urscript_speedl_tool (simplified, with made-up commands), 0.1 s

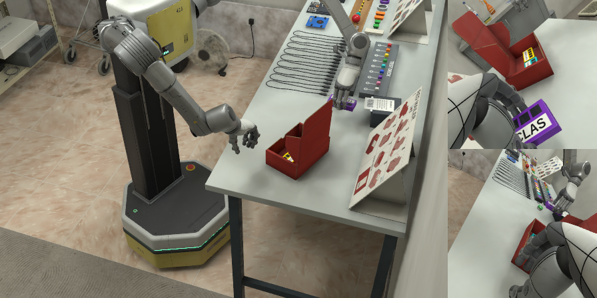R 5 1263 1416, 0 100 0, 66 0 75, 32, tips 15 27 134, 24 74 136, 6 75 135, -11 75 131. L 400 1313 1726, 1 100 0, 47 -1 88, 47, tips 13 -18 134, 25 -81 135, 7 -81 135, -11 -81 131. Base. Camera 2240, -3 67 74, 100 4 0

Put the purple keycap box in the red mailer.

right: speedl(in_tool([0.000, 0.000, 0.000, 0.00, 0.00, 0.00]), a=5)
right: rq_move(177)
right: set_thumb([0.000, 0.000, 0.000])
right: set_index([0.000, 0.000, 0.000])
right: set_middle([0.000, 0.000, 0.000])
right: set_ring([0.000, 0.000, 0.000])
left: speedl(in_tool([0.060, -0.018, -0.023, 0.01, 0.01, -0.20]), a=5)
left: rq_move(175)
left: set_thumb([0.000, 0.000, 0.000])
left: set_index([0.000, 0.000, 0.000])
left: set_middle([0.000, 0.000, 0.000])
left: set_ring([0.000, 0.000, 0.000])
set_base([0.000, 0.000, 0.00])
